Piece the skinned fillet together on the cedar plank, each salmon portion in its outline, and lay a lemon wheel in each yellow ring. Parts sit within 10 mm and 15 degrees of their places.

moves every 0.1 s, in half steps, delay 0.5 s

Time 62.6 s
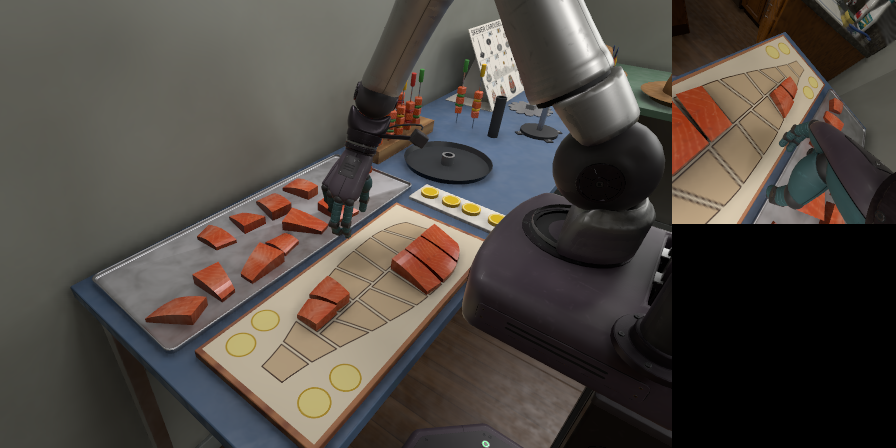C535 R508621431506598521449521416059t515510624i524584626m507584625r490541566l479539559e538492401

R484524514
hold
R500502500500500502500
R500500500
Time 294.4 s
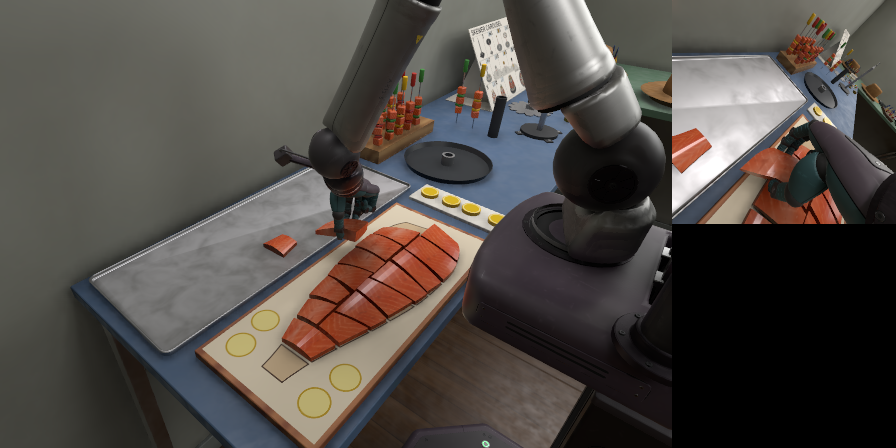C535 R510622427499600500538500592041t515517624i523572625m506572625r490541561l479540555e534490388

R583516546500508498500
R555522528502506498500
R530520516
R515512506500502500500
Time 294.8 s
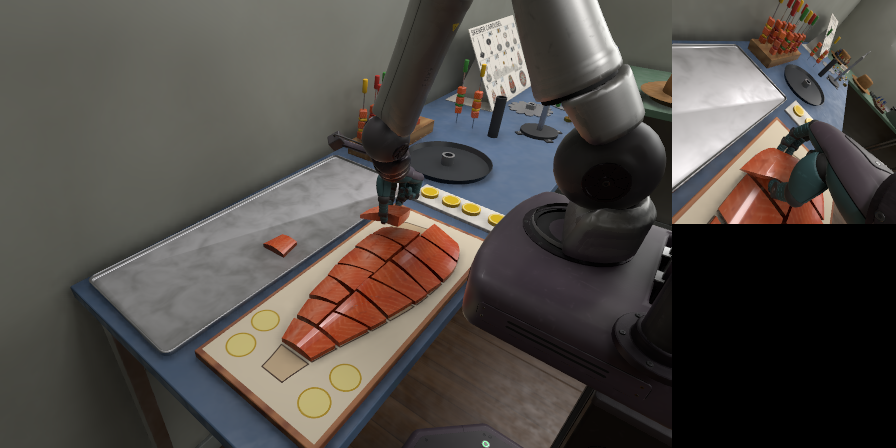C535 R533622440500600500546501589041t515517624i523572625m506572625r490541561l479540555e540487392

hold
hold
hold
hold
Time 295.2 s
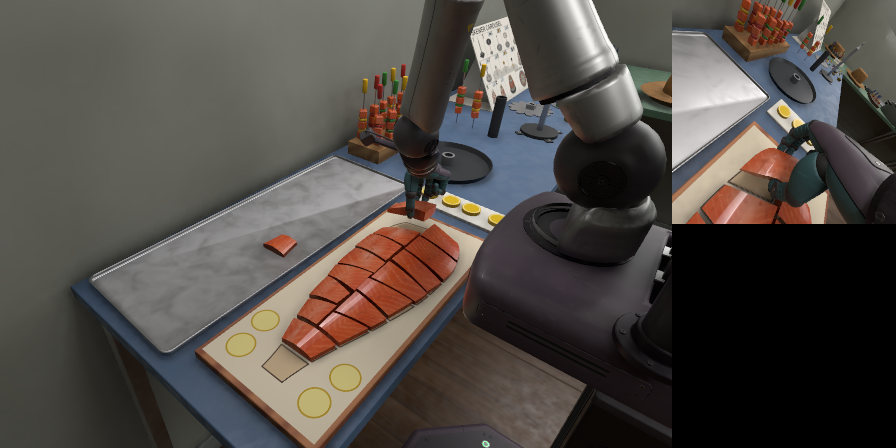C535 R546625448500600500550500587041t515517624i523572625m506572625r490541561l479540555e540488398

hold
hold
R500500500
hold
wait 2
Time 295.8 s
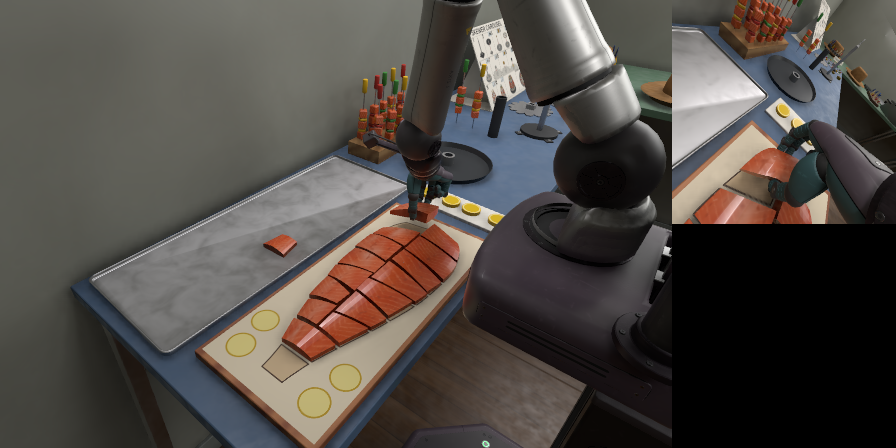C535 R547626448500600500550500586041t515517624i523572625m506572625r490541561l479540555e539490399

R504506500500502500500
R506516503500504500500
R506528503
R504536502
R502538500
R502532498
R502522498
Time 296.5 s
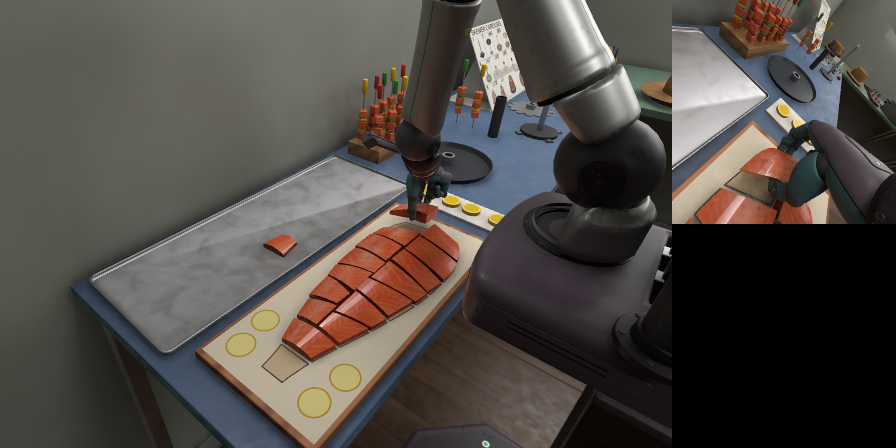C535 R547627448500600500551500586041t515517624i523572625m506572625r490541561l479540555e539490399

hold
hold
hold
hold
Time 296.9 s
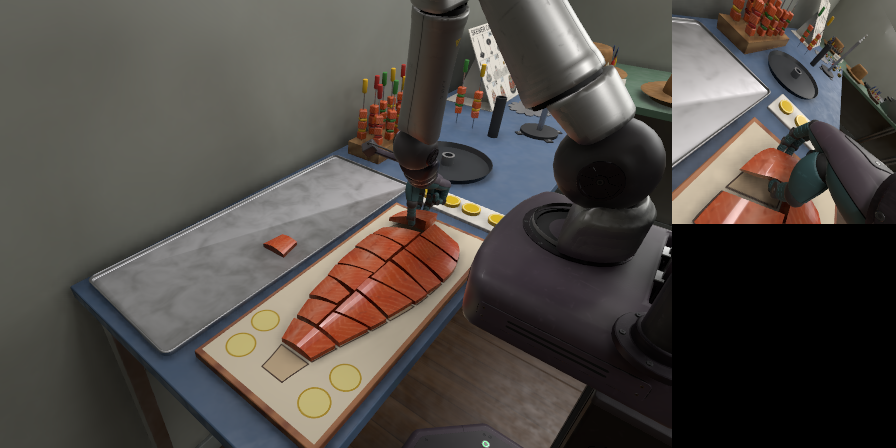C535 R547632449500600500552500585041t515517624i523572625m506572625r490541561l479540555e534495402

R500498498t500504500i500498500m500499500
R500496496498500502500t500501500i500503500m500503500r500500502l500500502
R500492498483500510500t500496500i500508500m500508500l501499503
R502488500465498520500t500495500i500509500m500508500
R502486500457498527500i500507499m500507499r500500502l500500502
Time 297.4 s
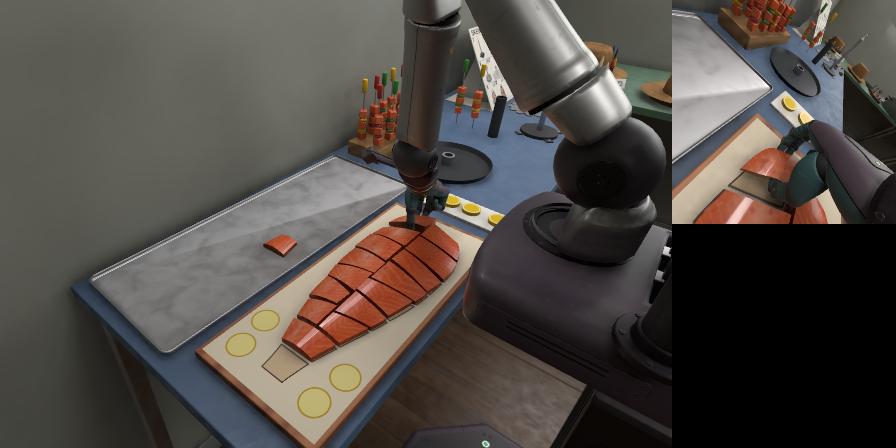C535 R547635448500600500552500586041t515517624i523572625m506572625r490541561l479540555e532497404

R500486500456496529500i500503500m500503500
R496486496461496526500i500501500m500501500r500500502l500500501e649472569
R491488487474496519500r500500502l500500501e604484542
R488492479485496510500e549492514
hold
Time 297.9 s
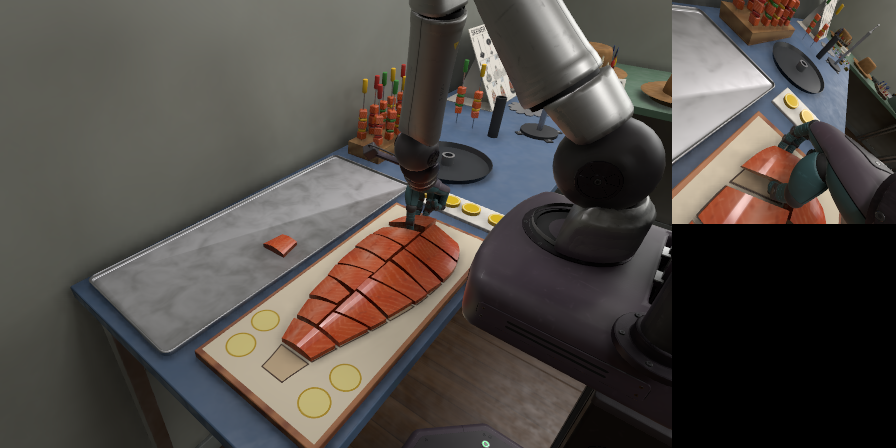C535 R547634448496600491552509585051t515514624i524579626m506579626r490541563l479539558e536495405

R495498487
hold
hold
hold
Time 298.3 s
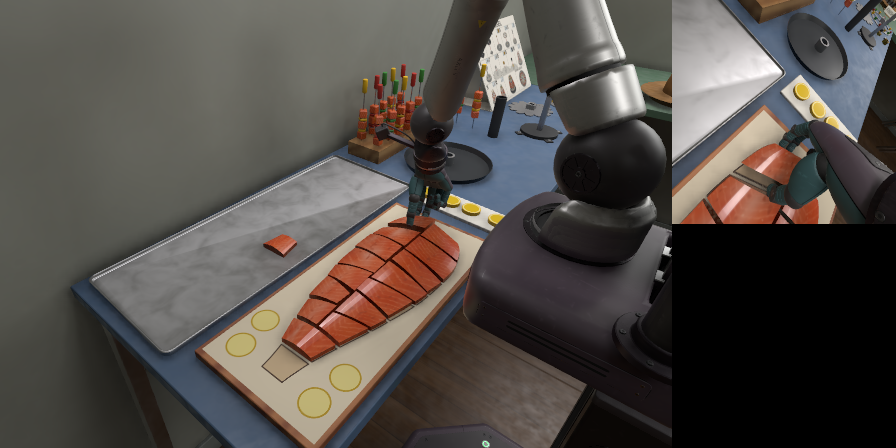C535 R546632446482594469547535581057t515511624i524583625m506583625r491541565l479539559e558489416

hold
hold
R502500496
hold
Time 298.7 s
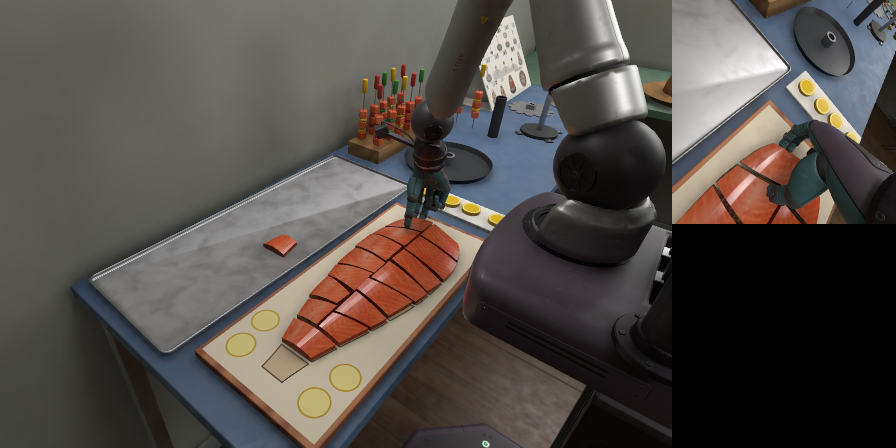C535 R544631444481592466546539580057t515511624i524583625m506583625r490541566l479539560e559489416

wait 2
R502478500t500499500i500501500m500501500
R500456502
R480442498504502498500
R453444491508504497500
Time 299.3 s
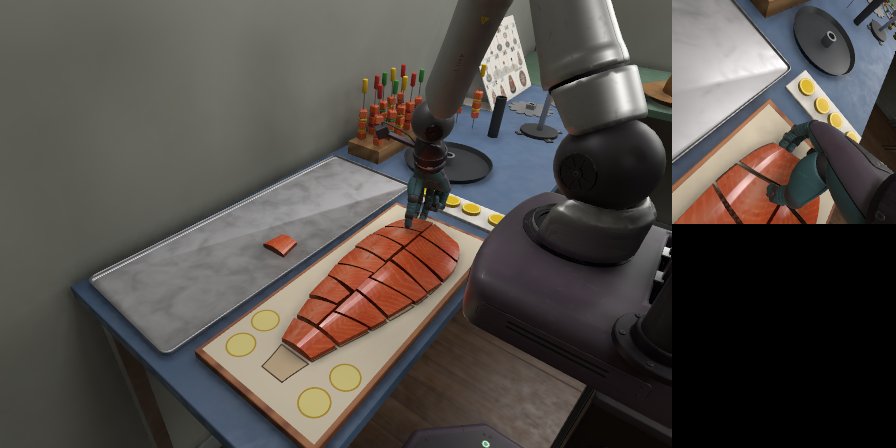C535 R544631444481592466546539580057t515511624i524583625m506583625r490541566l479539560e559489416

R408460481513506493500
R370474473517506490500
R347488468520508486500
R335494465522508486500
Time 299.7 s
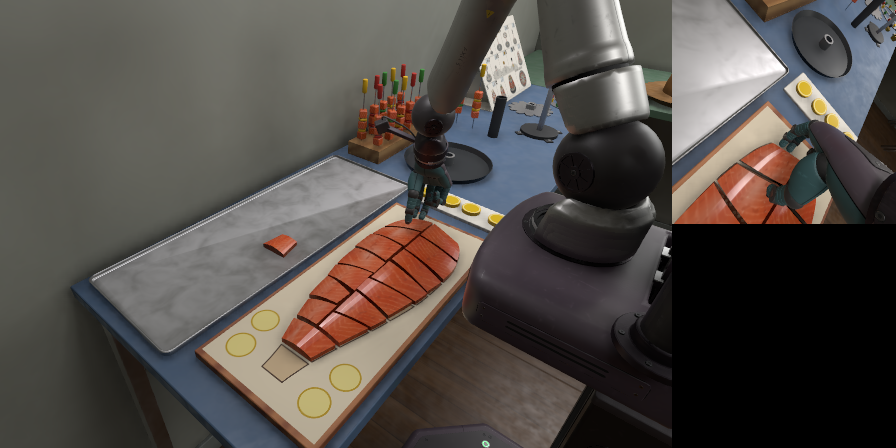C535 R544627444481592467546538580058t515511624i524583625m506583625r490541566l479539560e562487414

R333498465524510487500e384544475
R333498463524510487500e382554472
R335502463522510484500e380566472
R339510465522508486500
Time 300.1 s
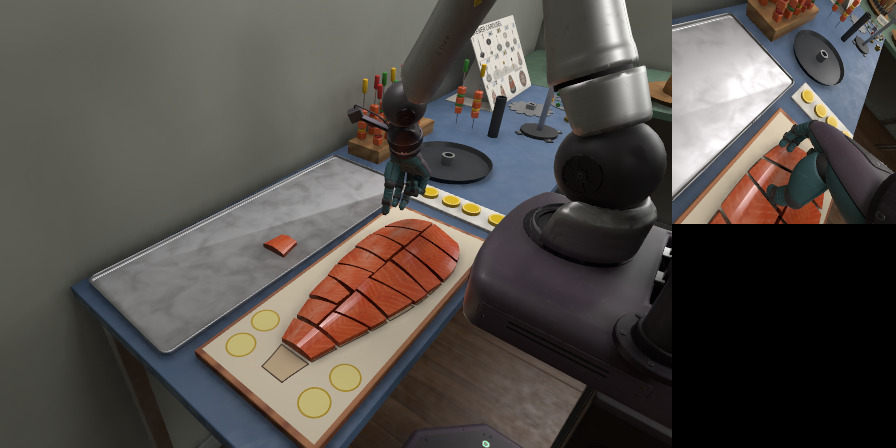C535 R529621441484595474550530581059t515510624i524583625m506584625r490541566l479539560e559484407

R359522470517508488500
R386534475515506490500
R425538483511504493500
R459534491
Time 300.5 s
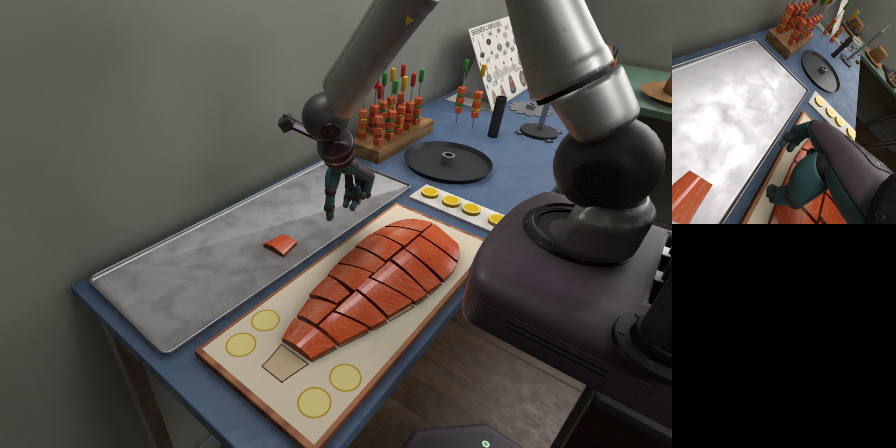C535 R501621436492599488556515581059t515510624i524583625m506584625r490541566l479539560e541491403

R484522496
hold
hold
R502500500
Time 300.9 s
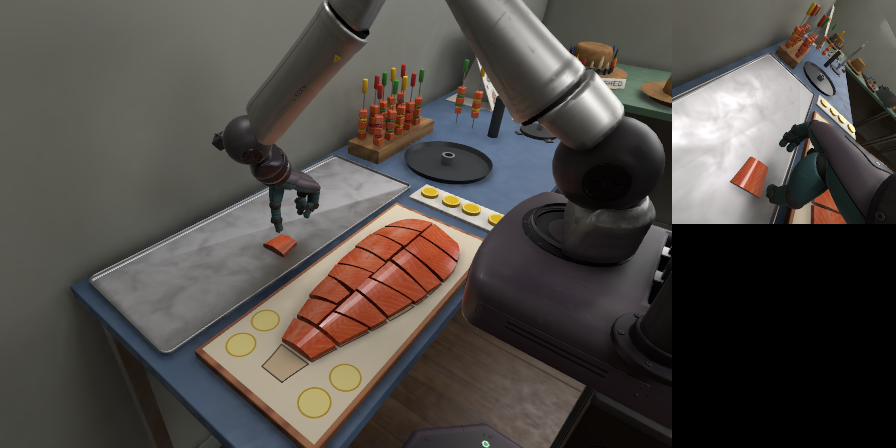C535 R478625432499600498561502580059t515510624i524583625m506584625r490541566l479539560e523504399

hold
hold
hold
hold
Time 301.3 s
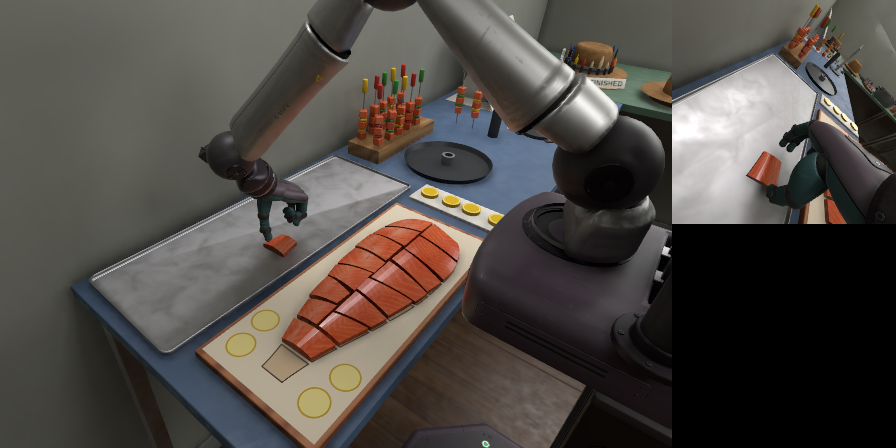C535 R475629431500600500561500579059t515510624i524583625m506584625r490541566l479539560e517510399

R504498502
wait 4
R504520500
R504542500
R504552500
R502546500
R502530500
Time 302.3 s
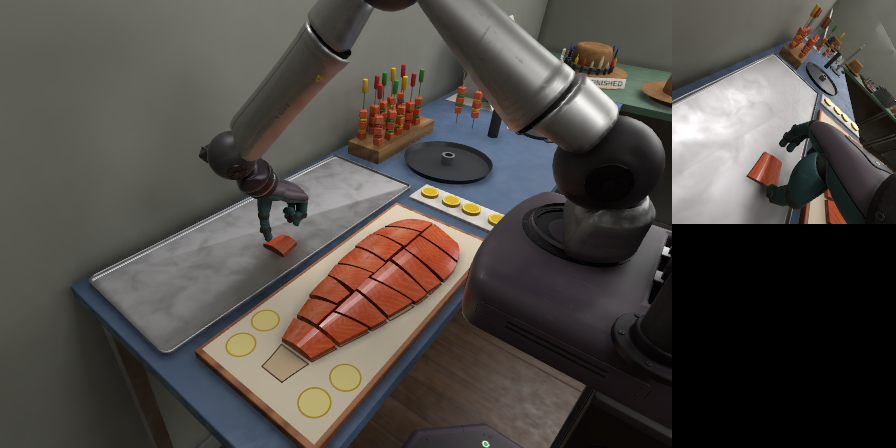C535 R475629431500600500561500579059t515510624i524583625m506584625r490541566l479539560e517510399

hold
hold
hold
hold
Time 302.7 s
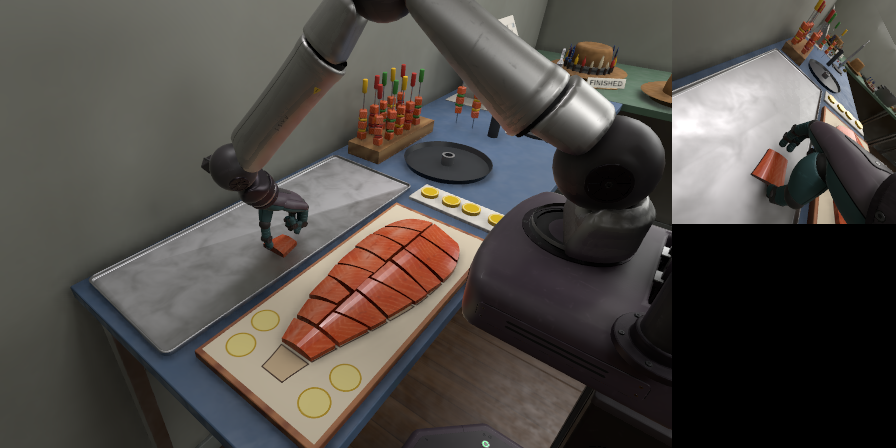C535 R475635431500600500561500579059t515510624i524583625m506584625r490541566l479539560e515513399

Rt500511500i500489500m500489500
Rt501504500i500498500m500498500r500500499l500500499
Rt500504500i500497500m500497500r499500500l501500500
Rt500504500i500495500m500495500
Rt500504500i500495500m500495500
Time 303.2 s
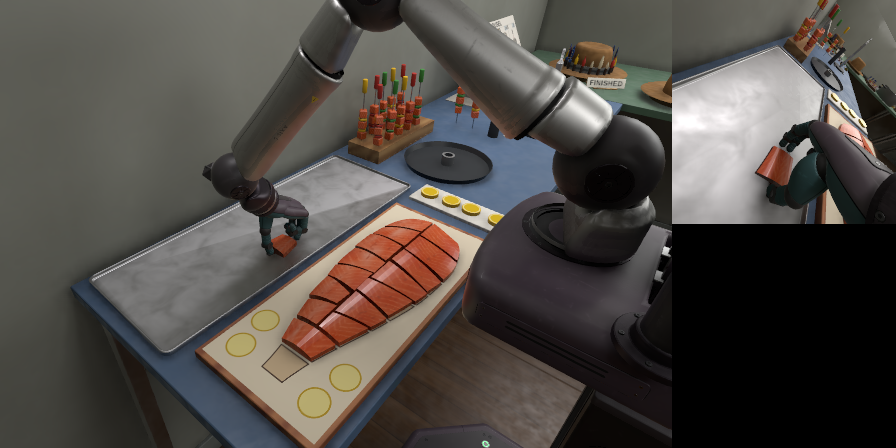C535 R475638431500600500561500579059t515510624i524583625m506584625r490541566l479539560e514516400

Rt500504500i500495500m500495500
Rm500498499
Rt500504499m500497499r500500498l500500498
Ri500497499r500500497
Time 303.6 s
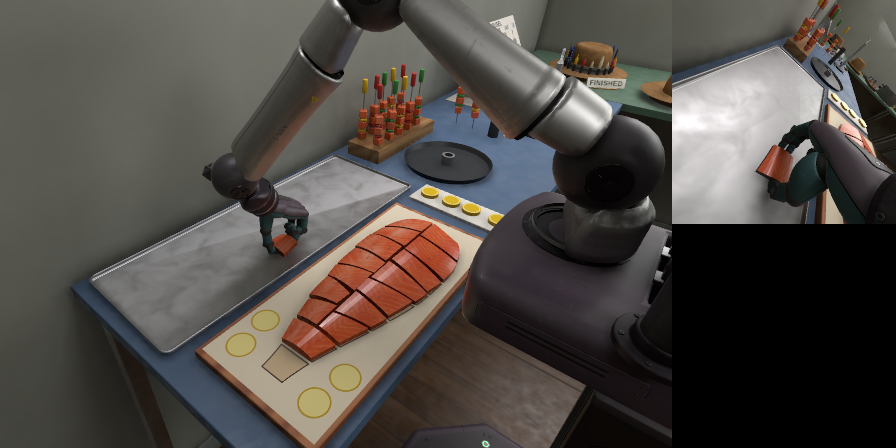C535 R475638431500600500561500579049t515516624i524579626m506579626r490541566l479539559e514516400

Rt501504499l500500498
Rr500500498l500501498
R504496500
R504486500t500503500
R504468500e509480493
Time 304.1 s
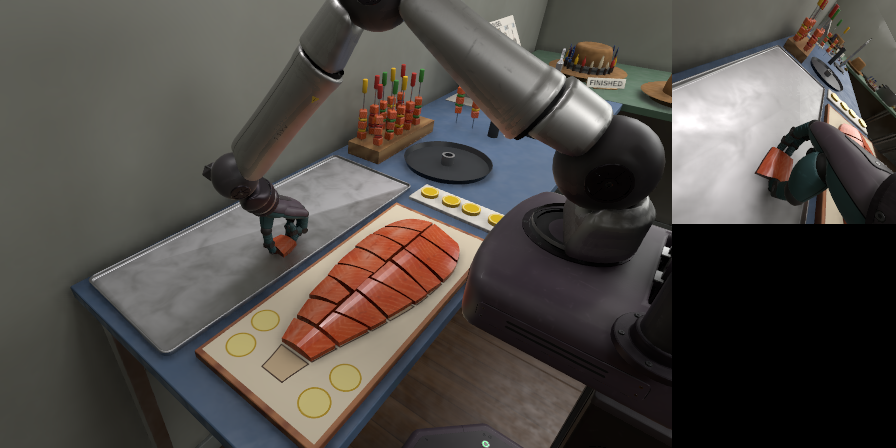C535 R475638431500600500561500579042t515518624i524574626m506574625r490541565l479539559e514516400

R504450496500494500500r500501499e517466488
R507438491500482500500m500498500e526452481
R510438479504460498500
R518446464511432495500
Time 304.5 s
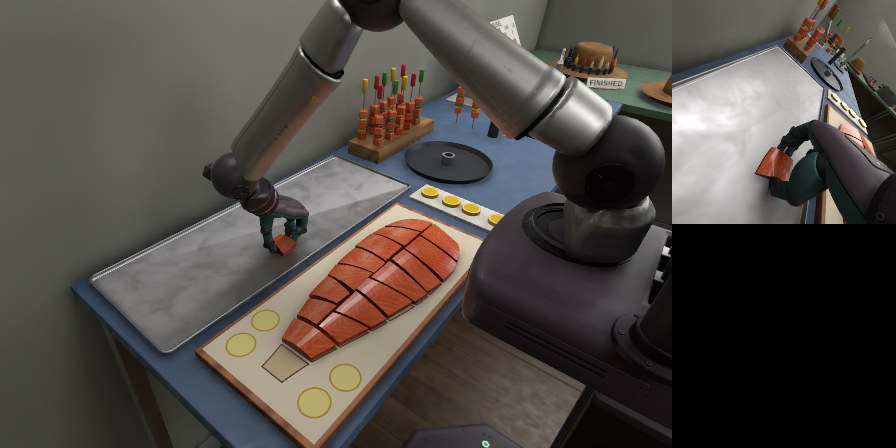C535 R475638431500600500561500579039t515519624i524573625m506573625r490540562l478540556e514516400

R526456449519412494500t500503500
R529466441527400493500
R531474437533398496500
R534482435536398500500i500498500
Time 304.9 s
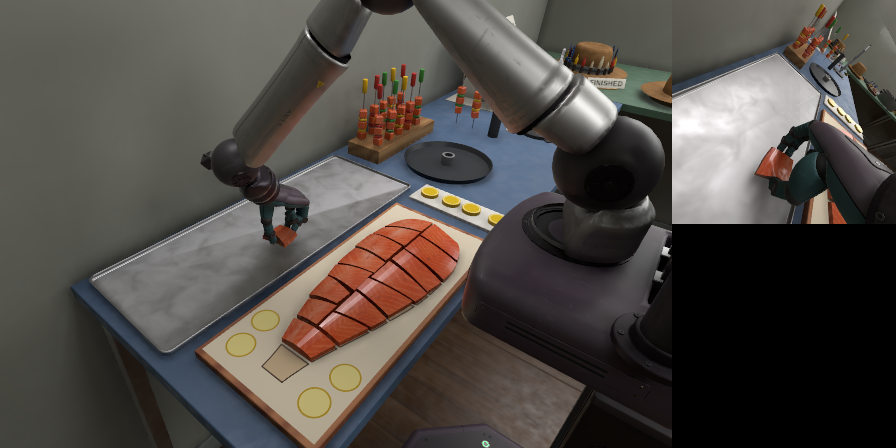C535 R475630430500600500556500583039t515519624i524573625m506573625r490541562l478540556e516511398

R534486435536398506500t500504499m500498499
R534488435531400510500e505488442
R532490435523400511500
R530494433513400510500t500503500i499498500
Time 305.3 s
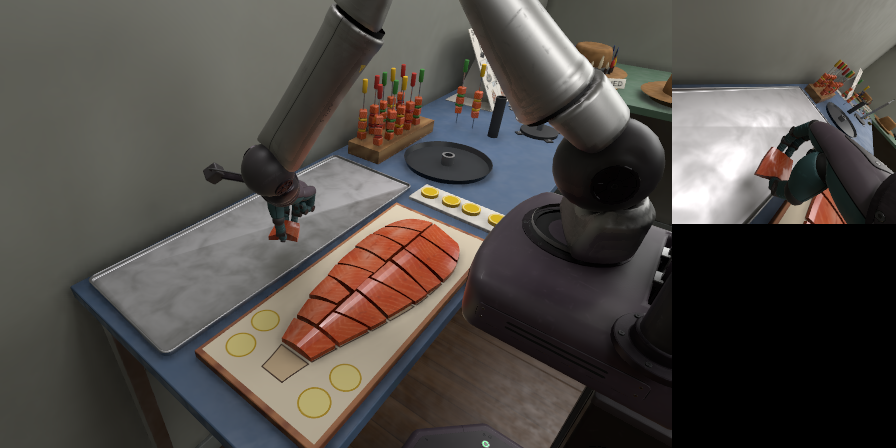C535 R479623423500599512510488599039t515519624i524573625m506573625r490541562l478540556e522500389

R526496431505400507500
R525498426496398500500
R521498426493396491500m500498500
R517496421490396481500
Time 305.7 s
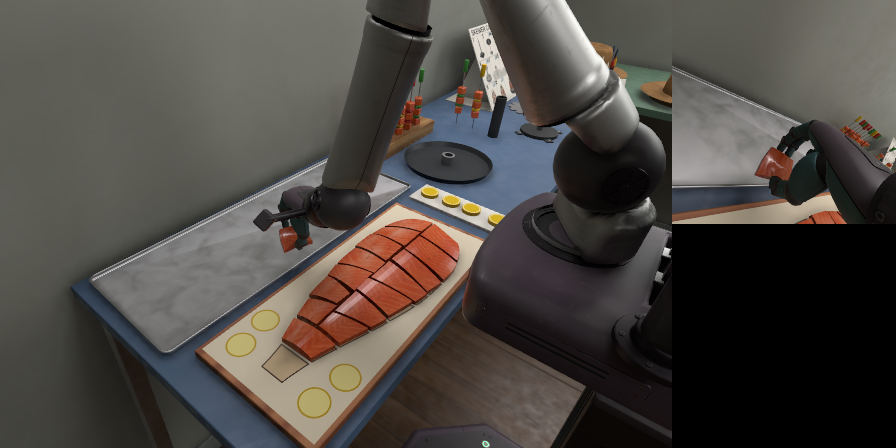C535 R484620414486595529456468584038t515520624i524572625m506572625r490541562l478540556e525495376

R513496419493394473500
R507496418498396468500t500502500m500499500r500499501
R501496418502398466500l501500501
R494496413508402467500i500499500r500500502e535478508
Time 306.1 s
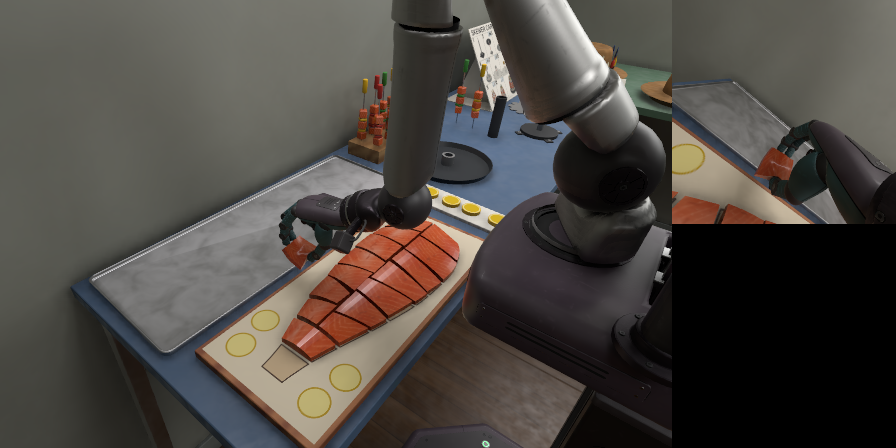C535 R487620402470594518418465546038t515520624i523572625m506572625r490541562l478540556e526494379

R485496406513406471500l500499501e515490496
R472498394514412480500t500502500r500500501l500499501e490502483
R459502381512418487500e470514476
R455512382507434493500r500500501
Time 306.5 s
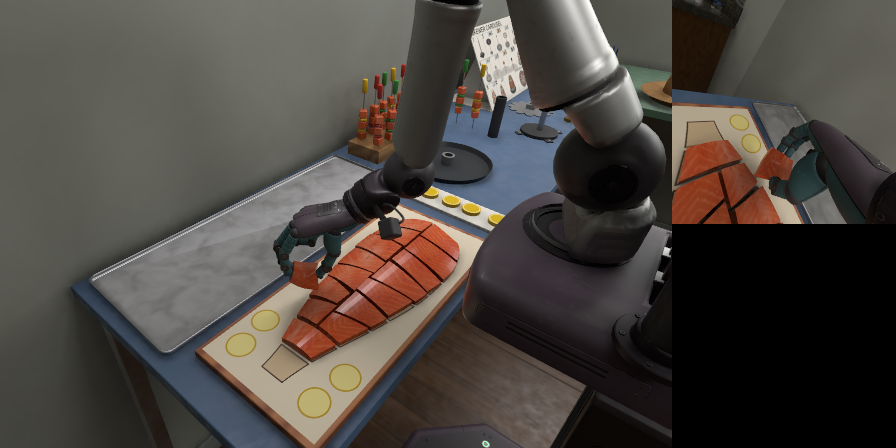C535 R489620387480598498402480492038t515519625i523572625m506572625r490541562l478540556e535489387

R456522392504454496500l500500501
R467530420502474500500r500500501
R481530452
R493522477
